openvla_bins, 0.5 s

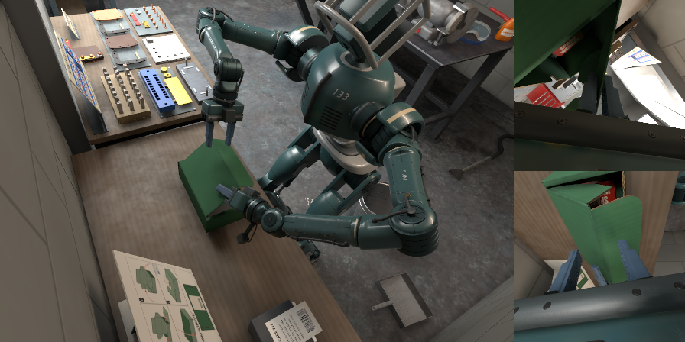R -113 -86 943, -18 87 45, 82 -12 56, 53. L -97 53 910, -69 -36 62, -51 -37 -78, 8. Base. Camera 1647, 13 -63 -77

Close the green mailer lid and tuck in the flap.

142 151 121 146 129 137 123 128 128 128 128 128 128 0 128 128 128
